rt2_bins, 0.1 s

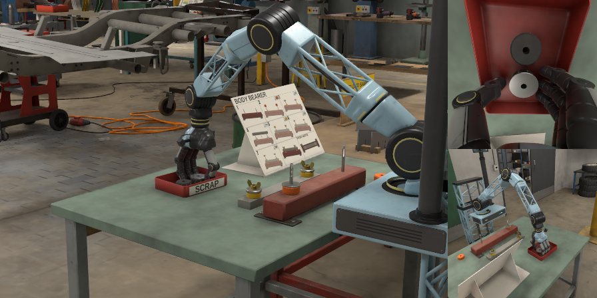R 835 -78 29, 3 0 -100, 99 -14 3, 64, tips 0 -45 176, 30 41 178, 0 42 178, -30 41 178. Base. Camera -617 1790 727, 57 -79 -25, -81 -59 0

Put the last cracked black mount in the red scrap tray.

0 128 129 130 128 128 128 156 128 130 128 128 125 128 128 126 128 128 125 128 128 128 128
